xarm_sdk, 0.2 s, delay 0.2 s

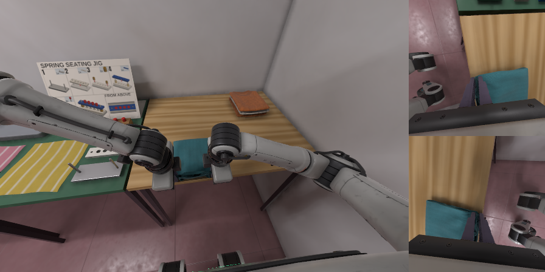R 404 -78 779, 25 0 -97, -97 -1 -25, 11. L 402 72 779, 25 -3 -97, 97 1 25, 11. Base. Head -7 46. Camera 149 -10 1244, 69 -8 -72, -12 -99 0
right.set_servo_cartesian([403.7, -77.5, 779.5, -165.5, -0.1, -89.5])
right.set_gripper_position(75)
left.set_servo_cartesian([401.8, 71.8, 778.7, 165.6, 2.1, 90.1])
left.set_gripper_position(70)
base.move(0.0, 0.0, 0.0)
head.move(-6.9, 45.8)

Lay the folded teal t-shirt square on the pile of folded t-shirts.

right.set_servo_cartesian([407.6, -77.6, 778.4, -165.9, 0.0, -89.5])
right.set_gripper_position(36)
left.set_servo_cartesian([406.5, 71.8, 777.8, 166.0, 2.1, 90.2])
left.set_gripper_position(38)
base.move(0.3, 0.0, 0.0)
